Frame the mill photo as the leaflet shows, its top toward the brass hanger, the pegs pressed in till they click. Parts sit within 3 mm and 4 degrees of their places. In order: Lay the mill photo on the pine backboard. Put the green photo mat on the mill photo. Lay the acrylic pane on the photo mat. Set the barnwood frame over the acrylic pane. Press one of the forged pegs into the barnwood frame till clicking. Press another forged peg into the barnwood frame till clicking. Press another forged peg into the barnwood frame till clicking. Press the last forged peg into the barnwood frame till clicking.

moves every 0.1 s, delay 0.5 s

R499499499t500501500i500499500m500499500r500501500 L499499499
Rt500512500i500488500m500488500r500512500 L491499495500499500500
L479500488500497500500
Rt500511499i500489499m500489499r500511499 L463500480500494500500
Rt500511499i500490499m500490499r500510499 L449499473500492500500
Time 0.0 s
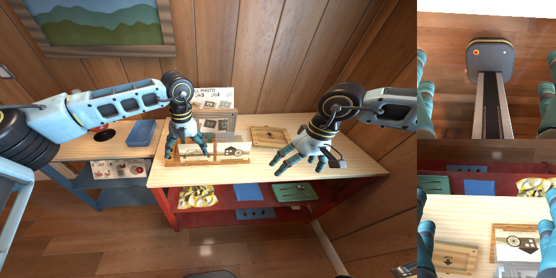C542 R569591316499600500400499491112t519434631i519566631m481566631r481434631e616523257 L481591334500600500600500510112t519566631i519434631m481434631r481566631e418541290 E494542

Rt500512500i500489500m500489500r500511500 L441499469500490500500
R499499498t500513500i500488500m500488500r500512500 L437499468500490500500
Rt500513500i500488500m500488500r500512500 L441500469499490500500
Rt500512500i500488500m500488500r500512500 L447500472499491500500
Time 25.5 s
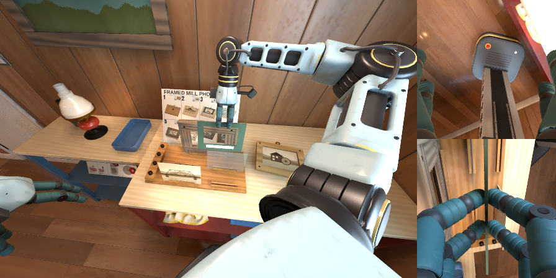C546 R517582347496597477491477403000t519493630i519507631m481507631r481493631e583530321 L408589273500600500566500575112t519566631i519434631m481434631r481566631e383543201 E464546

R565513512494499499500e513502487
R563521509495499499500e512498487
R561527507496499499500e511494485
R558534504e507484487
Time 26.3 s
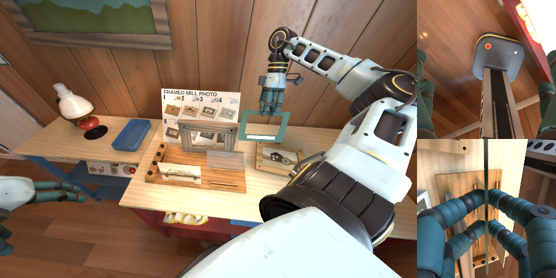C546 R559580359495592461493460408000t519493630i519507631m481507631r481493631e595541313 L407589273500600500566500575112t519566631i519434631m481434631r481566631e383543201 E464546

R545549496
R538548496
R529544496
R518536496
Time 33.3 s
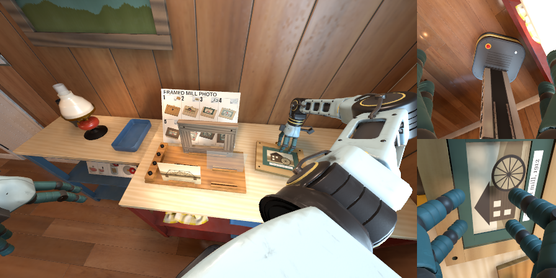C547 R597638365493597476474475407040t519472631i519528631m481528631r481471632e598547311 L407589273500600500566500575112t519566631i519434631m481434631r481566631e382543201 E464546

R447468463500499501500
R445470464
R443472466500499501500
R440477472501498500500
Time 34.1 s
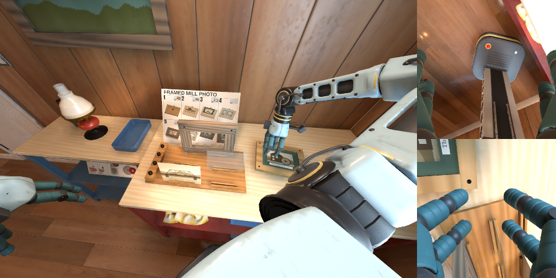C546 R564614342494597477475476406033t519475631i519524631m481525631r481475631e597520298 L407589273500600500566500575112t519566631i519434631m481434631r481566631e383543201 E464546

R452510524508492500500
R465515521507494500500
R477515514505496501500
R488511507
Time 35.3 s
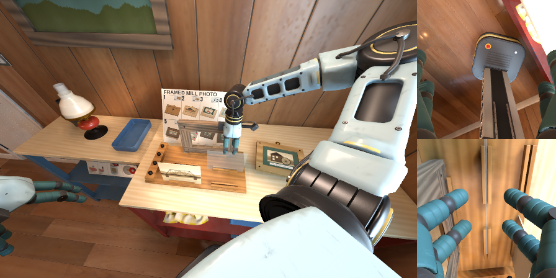C546 R523613344499600491489491401033t519475631i519524631m481525631r481475631e583523317 L408589273500600500566500575112t519566631i519434631m481434631r481566631e383543201 E464546

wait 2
R500507498t500505500i500495500m500496500r500505500
R500514497
R500518497t500505500m500496500r500505500
R501517497t500505500i500495500m500496500r500505500
R501515497t500505500i500495500m500496500r500505500
R501512497t500505500m500496500r500505500
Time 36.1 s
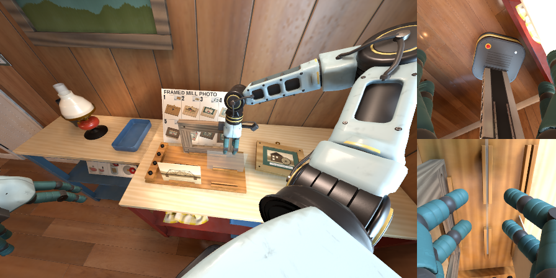C546 R523614345499600491489491401033t519475631i519524631m481525631r481475631e583523317 L408589273500600500566500575112t519566631i519434631m481434631r481566631e383543201 E464546

R500508498t500505500i500495500m500496500r500505500
Rt500505500i500495500m500496500r500505500
Rt500505500i500495500m500496500r500505500
Rt500505500i500495500m500496500r500505500
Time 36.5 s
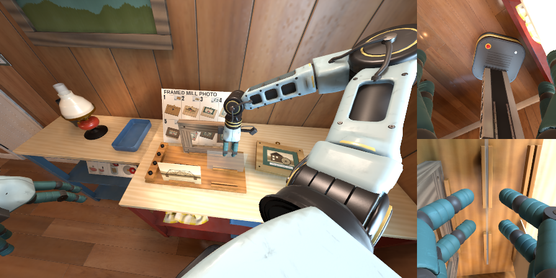C546 R523619344499600491489491401022t519481631i519519631m481520631r481481631e581524319 L408589273500600500566500575112t519566631i519434631m481434631r481566631e383543201 E464546

Rt500505500i500495500m500496500r500505500
Rt500505500i500495500m500496500r500505500
Rt500501500i500501500m500496500r500505500
Rt500499500i500500499m500496501r500501500
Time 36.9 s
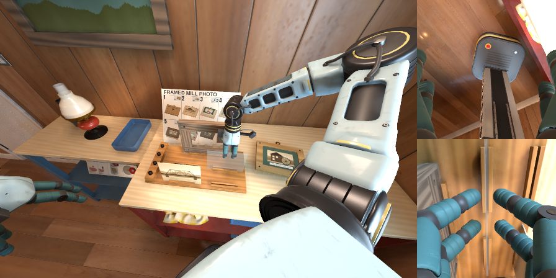C546 R523623344499600491489491401010t519488631i519514631m481516631r481487631e580525320 L408589273500600500566500575112t519566631i519434631m481434631r481566631e383543201 E464546

Rt500502499i500497499m500499500r500502499
R501498499t500507497i500489496m500493497r500509496
R501488500t500512495i500483493m500486493r500516492
R502477500t500514493i500479489m500482490r500520489
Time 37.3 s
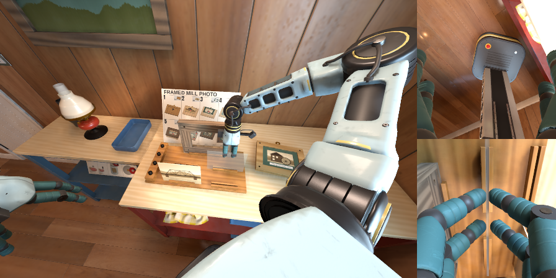C546 R523623344499600491489491401000t519493631i519509631m481511631r481492631e580525320 L408589273500600500566500575112t519566631i519434631m481434631r481566631e383543201 E464546

R507469499499500500500t500513494
R515468496498500500500r500518490
R531475493496500500500
R546485490494499500500
R557495494492499501500
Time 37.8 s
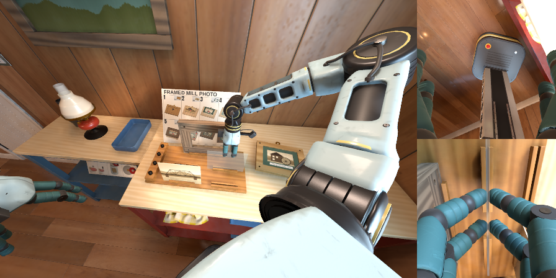C546 R523622344499600491489491401000t519494631i519509631m481509631r481494631e581525319 L408589273500600500566500575112t519566631i519434631m481434631r481566631e383543201 E464546

R561501500490499501500
R561505509490499500500
R560507517490499500500
R559509523490499499500
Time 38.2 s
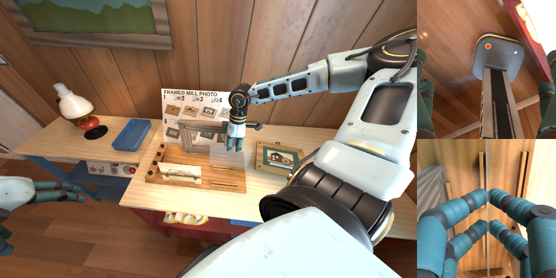C546 R528612343498599489489489401000t519495631i519508631m481508630r481495631e588524313 L408589273500600500566500575112t519566631i519434631m481434631r481566631e383543201 E464546

R559509526491499499500
R560508526491499500500
R561506523492499500500
R561503520493499500500
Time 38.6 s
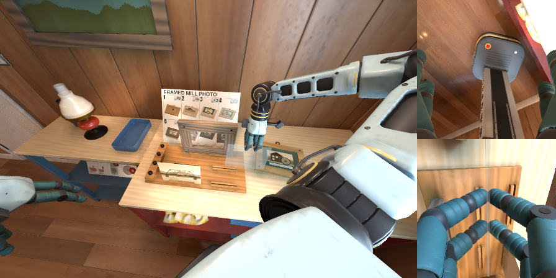C546 R547611343497598479490479403000t519495631i519508631m481508630r481495631e595523304 L407589273500600500566500575112t519566631i519434631m481434631r481566631e383543201 E464546

R560501516494499499500
R555503512495499499500
R546507508496499499500
R531512504
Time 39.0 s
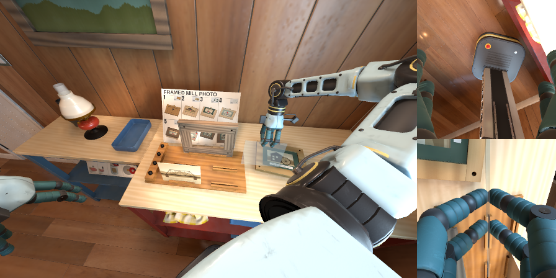C546 R567614352496595468492467406000t519495631i519508631m481508630r481495631e597528306 L407589273500600500566500575112t519566631i519434631m481434631r481566631e383543201 E464546

R517515501
R507511499
R503505499500500499500
R501501498
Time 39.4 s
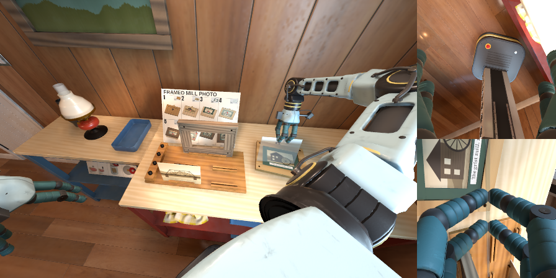C546 R587615358496592460493460409000t519495631i519508631m481508630r481495631e597535309 L407589273500600500566500575112t519566631i519434631m481434631r481566631e383543201 E464546

hold
hold
hold
hold
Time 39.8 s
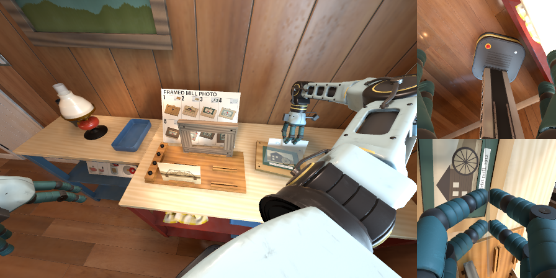C547 R594620359496591458493458410000t519495631i519508631m481508630r481495631e597541311 L407589273500600500566500575112t519566631i519434631m481434631r481566631e382543201 E464546

Ri500479489m500484492
R499498498
hold
hold
hold
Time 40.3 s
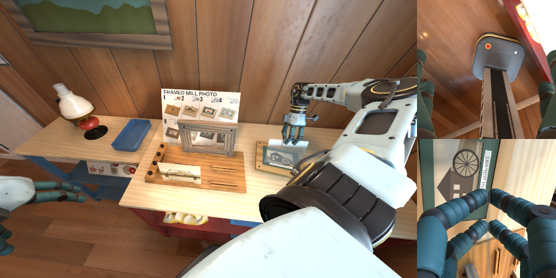C546 R595620359497591458493458410000t519495631i519508631m481508630r481495631e597541311 L407589273500600500566500575112t519566631i519434631m481434631r481566631e383543201 E464546

R499503500499500500500
R499507500498500499500
R499509499498501499500
R501507497499503499500
R501503494500505500500
R502500492501506500500
R502499491501507500500
R502499492500507500500
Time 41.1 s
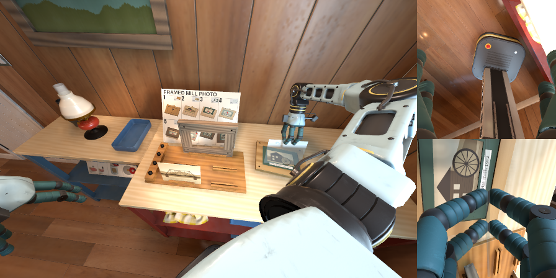C546 R594621360497590457493457410000t519495631i519508631m481508630r481495631e597543312 L407589273500600500566500575112t519566631i519434631m481434631r481566631e383543201 E464546

R502499492500507500500
R502499492500507500500
R502499493500507500500
R501498493500506500500
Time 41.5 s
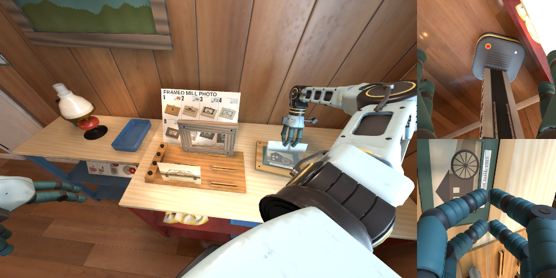C547 R595623359495590456488456411000t519495631i519508631m481508630r481495631e597543312 L407589273500600500566500575112t519566631i519434631m481434631r481566631e383543201 E464546

hold
R500499497500502500500
hold
hold
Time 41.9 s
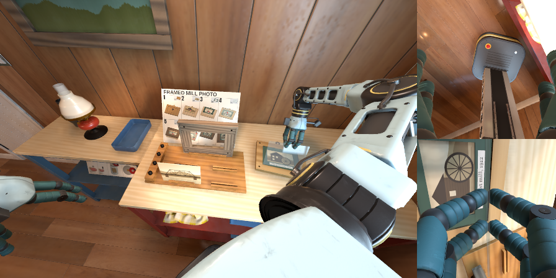C546 R595624356492590457481456412000t519495631i519508631m481508630r481495631e597540311 L407589273500600500566500575112t519566631i519434631m481434631r481566631e383543201 E464546

Ri500478488
hold
R500499498501500500500t500506497i500489495m500492497r500509496
R500499497502500500500t500501500i500501500m500501500r500501500
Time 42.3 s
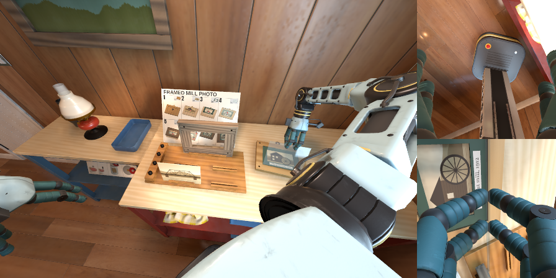C546 R596623355489590458476456413000t519495631i519508631m481508630r481495631e597539310 L407589273500600500566500575112t519566631i519434631m481434631r481566631e383543201 E464546

R500501498504500500500t500498500i500502500m500502500r500498500
R500503500505499499500t500496500i500504500m500504500r500496500
R501506504505499499500t500488499i500509499m500510499r500488499
R503509507506500499500t500476500i500521500m500521500r500477500
R503513509506500499500t500473500i500525500m500526500r500472500
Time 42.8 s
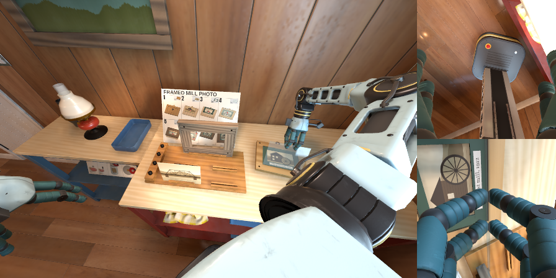C546 R596624355489590458476457413000t519494631i519509631m481509631r481495631e597539310 L407589273500600500566500575112t519566631i519434631m481434631r481566631e383543201 E464546

R503516510506500498500m500518500
R502518509505500498500r500487500
R502518507505500498500r500493499
R502518505505500499500r500497499
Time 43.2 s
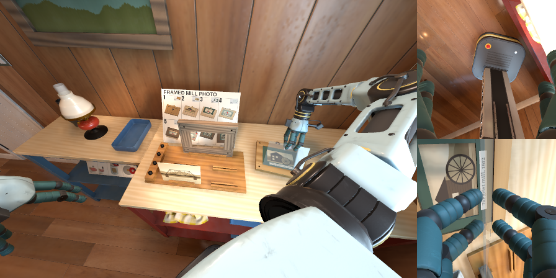C546 R596625356490592463476461411014t519486631i519516631m481516631r481487631e598537310 L407589273500600500566500575112t519566631i519434631m481434631r481566631e383543201 E464546

R501517503505500499500r500500499
R501517502505500499500r500501500
R500515502504500499500
R501513502r500501500
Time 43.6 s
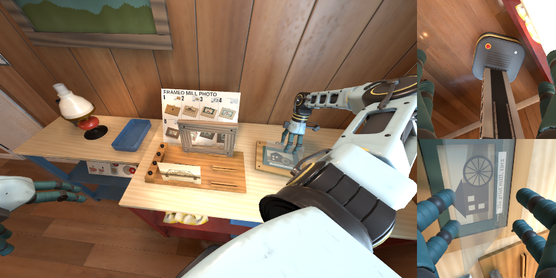C546 R597631360492595468475467409058t519462631i519537631m481537631r481462631e598540310 L407589273500600500566500575112t519566631i519434631m481434631r481566631e383543201 E464546

R501511502
R501511501r500501500
R500510501
R500508502t500501500
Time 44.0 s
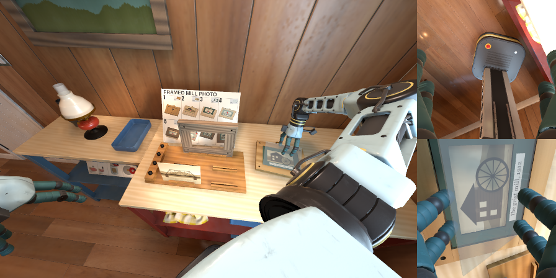C546 R598638362493596474475473407060t519462631i519538631m481538631r481461631e598544311 L407589273500600500566500575112t519566631i519434631m481434631r481566631e383543201 E464546

R501505503
R501503504
R502501505
R501500505
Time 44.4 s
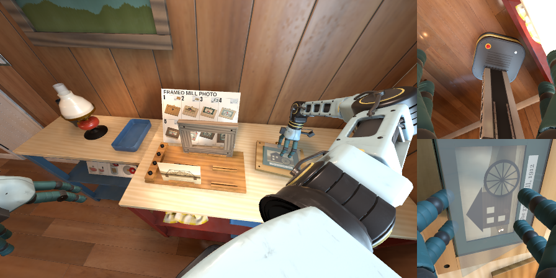C547 R598642363493596475475474407060t519461631i519538631m481538631r481461631e598547312 L407589273500600500566500575112t519566631i519434631m481434631r481566631e383543201 E464546

R502499505
R501495504
R501488502
R500479500
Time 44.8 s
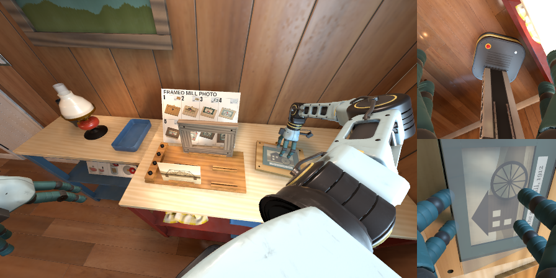C546 R598644365493596475475474407060t519462631i519538631m481538631r481461631e598551312 L407589273500600500566500575112t519566631i519434631m481434631r481566631e383543201 E464546

R500468499
R500463498
R500462498
R500468498
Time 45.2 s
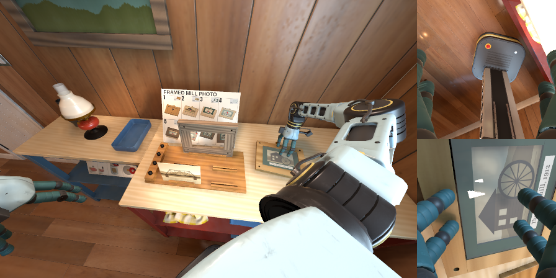C546 R599644367493597475475474407059t519462631i519538631m481538631r481461631e598554313 L407589273500600500566500575112t519566631i519434631m481434631r481566631e383543201 E464546

R500476499
R500485499
hold
hold
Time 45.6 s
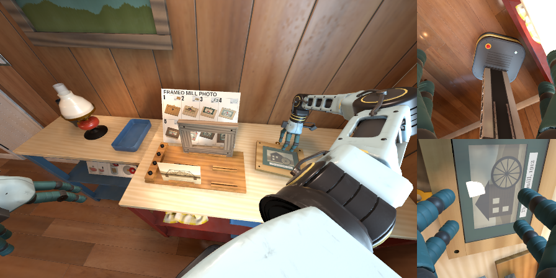C546 R599633367493597475475474407059t519462631i519538631m481538631r481461631e598547312 L407589273500600500566500575112t519566631i519434631m481434631r481566631e383543201 E464546

hold
hold
R495494500t500497500i500503500m500503500r500497500 L494500491500499500500
R491491501 L487500483500497500500
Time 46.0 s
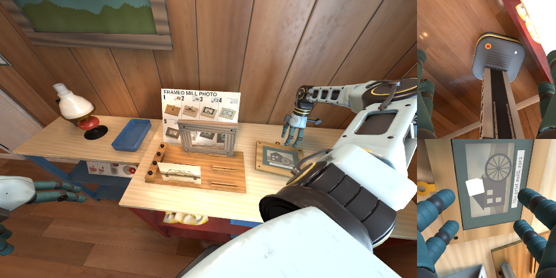C546 R599626367493597475475474407059t519462631i519538631m481538631r481461631e598542311 L407589273500600500566500575112t519566631i519434631m481434631r481566631e383543201 E464546

R491491501m500503500r500498500 L479500473500495500500
L474500467500494500500
L474499467500495500500
L478499472500495500500
L484499479
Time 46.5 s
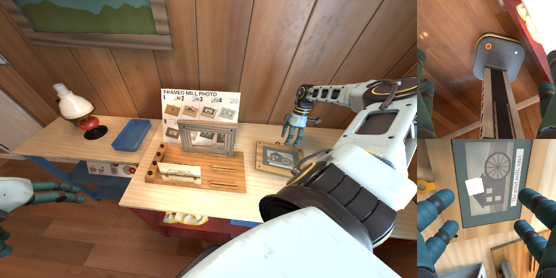C547 R598625367493597475475474407062t519461631i519539631m481539631r481460631e598541310 L406589272500600500565500576112t519566631i519434631m481434631r481566631e382544200 E464546

L489500485500497500500
L494500491
L497500495
hold
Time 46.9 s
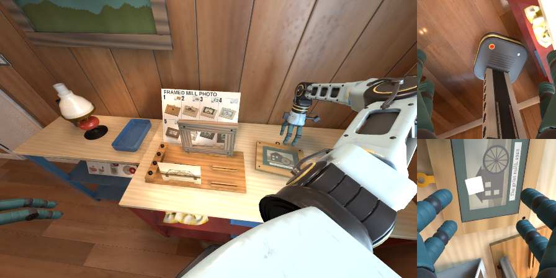C546 R597623368493597475475474407065t519459631i519541631m481541631r481459631e598541311 L398589262500600500560500580112t519566631i519434631m481434631r481566631e383546189 E464546

hold
hold
B502503495
B508511481
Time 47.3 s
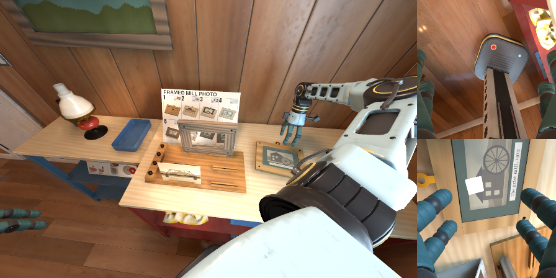C546 R597623368493597475475474407065t519459631i519541631m481541631r481459631e598541311 L394589257500600500558500582112t519566631i519434631m481434631r481566631e384548182 E464546

B517521463
B523528450
B525530447
B522527453
B515519467
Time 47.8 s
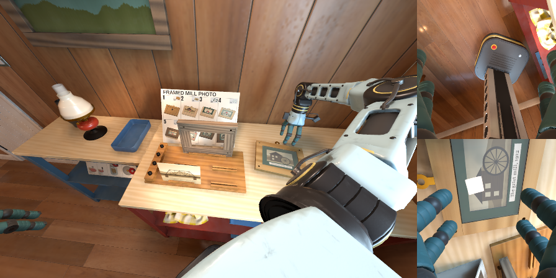C546 R596623368493597475475474407065t519459631i519541631m481541631r481459631e597541312 L394589257500600500557500582112t519566631i519434631m481434631r481566631e384548181 E464546

B506508485
L507497498500500501500
hold
hold
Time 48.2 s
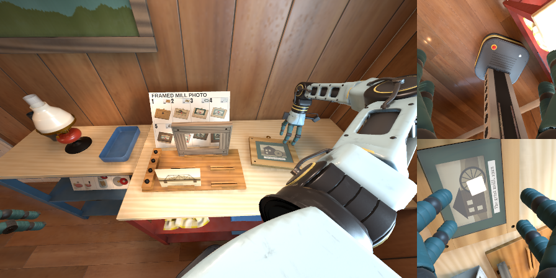C546 R597623368493597475475474407065t519459631i519541631m481541631r481459631e599540313 L394590257501600500557500582112t519566631i519434631m481434631r481566631e388548180 E464546

hold
hold
hold
hold
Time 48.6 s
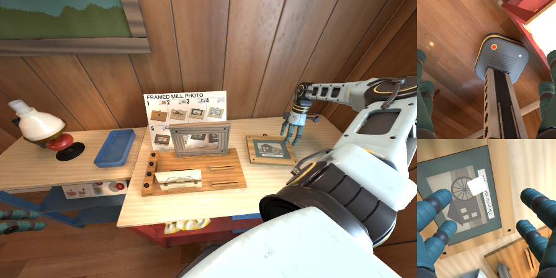C546 R597623368493597475475474407065t519459631i519541631m481541631r481459631e598540311 L395589257500600500558500582112t519566631i519434631m481434631r481566631e384548182 E464546

hold
R500500497
R496500493498503501500
R490500484494507503500e498495502
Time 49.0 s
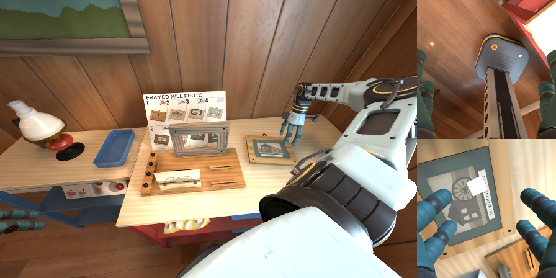C546 R597623368493597475475474407065t519459631i519541631m481541631r481459631e598541311 L394589257500600500557500582112t519566631i519434631m481434631r481566631e384548182 E464546

R484501473488512505500e495490501
R478501461483518507500e493485502
R472498453478525508500e490482504
R465494448474532508500e486478506
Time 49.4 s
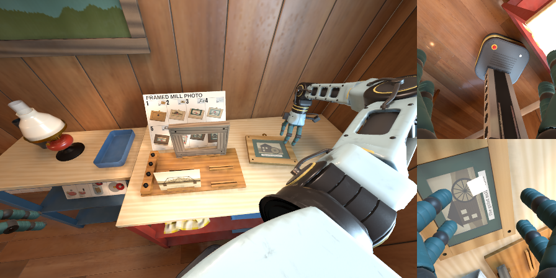C546 R596623368493597475475474407065t519459631i519541631m481541631r481459631e597541311 L394589257500600500557500582112t519566631i519434631m481434631r481566631e384548182 E464546

R461490447470539507500e481477510
R458487451467545506500e476477512
R458485460466549504500e472480515
R460485471466551501500e468483517
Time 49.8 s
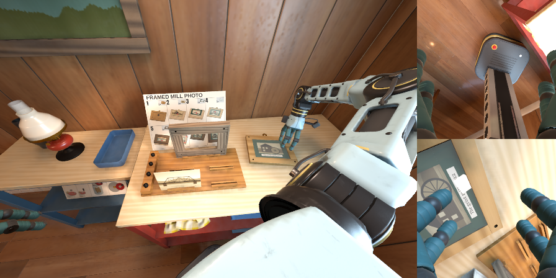C546 R591624358482591463463459417065t519459631i519541631m481541631r481459631e596537311 L394589257500600500557500582112t519566631i519434631m481434631r481566631e384548182 E464546

R465487483468552498500e466486519
R472490494471551496500e465490519
R480494503476548495500e466494518
R487499508481542495500e469499516
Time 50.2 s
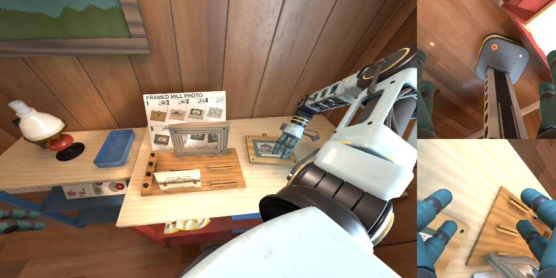C546 R577620341455573449437433460065t519459631i519541631m481541631r481459631e591529313 L394589257500600500557500582112t519566631i519434631m481434631r481566631e384548182 E464546

R493501510485535495500e474501514
R498502509490527496500e480502511
R500501506494517497500e486501507
R501501502497509498500
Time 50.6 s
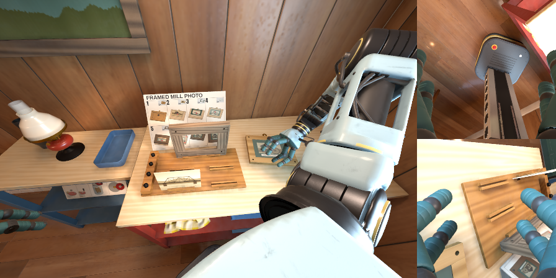C546 R565616336428557461431432527065t519459631i519541631m481541631r481459631e579523319 L394589257500600500557500582112t519566631i519434631m481434631r481566631e384548182 E464546

hold
hold
hold
L500500499
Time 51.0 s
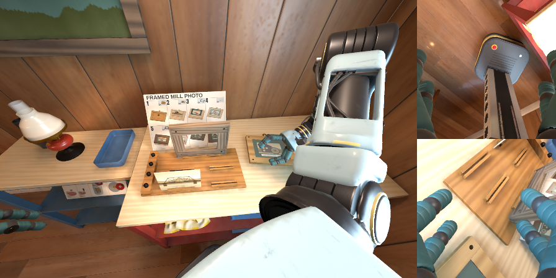C546 R562617340420557482446444563065t519459631i519541631m481541631r481459631e570523324 L394589257500600500557500582112t519566631i519434631m481434631r481566631e384548182 E464546

hold
R500500500
hold
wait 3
R497501499501502502500
